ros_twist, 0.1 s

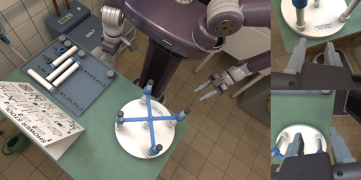R 274 -92 321, -1 0 -100, -98 -21 1, 50. L 114 306 207, 69 -36 -63, -46 -89 1, 36. Base. Camera 623 202 968, -39 -18 -90, -60 79 10

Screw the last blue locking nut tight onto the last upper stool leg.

right_twist: {linear: {x: 0.001, y: -0.004, z: -0.004}, angular: {x: -0.02, y: 0.03, z: 0.00}}
right_gripper: {position: 0.050}
left_twist: {linear: {x: 0.001, y: -0.006, z: 0.002}, angular: {x: 0.03, y: 0.00, z: 0.00}}
left_gripper: {position: 0.036}
cmd_vel: {linear: {x: 0.021, y: -0.139}, angular: {z: 0.00}}
